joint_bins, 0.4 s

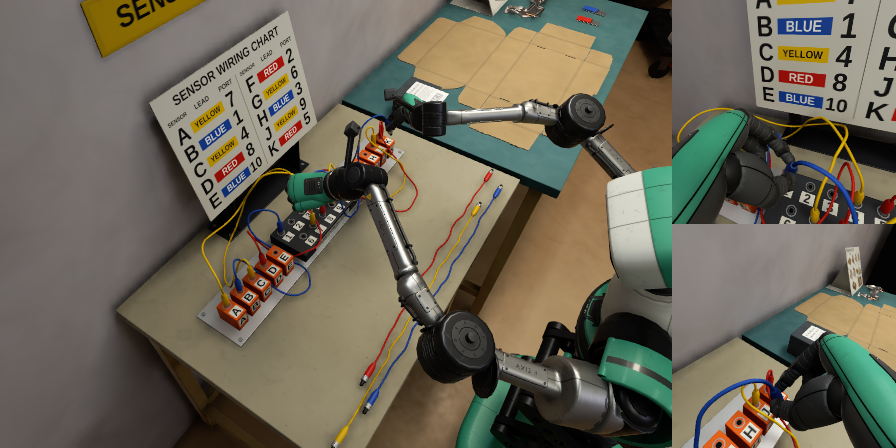R joints 131 21 -103 69 -123 93 -58, 740 -184 1039, 52 -2 -86, 29 -94 19, 2, tips 13 33 125, 16 56 126, 7 45 63, -10 43 55, -22 42 50. L joints 124 27 -93 64 65 -66 90, 784 137 1040, 38 -35 -85, -78 -62 -9, 0, tips 12 -37 123, 20 -57 125, 7 -45 63, -10 -43 55, -22 -42 51. Torso joints 130. Base. Camera 346 692 1805, 33 -53 -78, -84 -55 2

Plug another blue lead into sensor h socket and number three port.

114 111 134 92 119 113 174 0 127 128 128 128 128 128 128 128 128 128 128 128 128 128 128 107 102 134 98 110 158 173 0 129 128 129 128 128 128 128 128 128 128 128 128 128 128 128 128 128 128 128
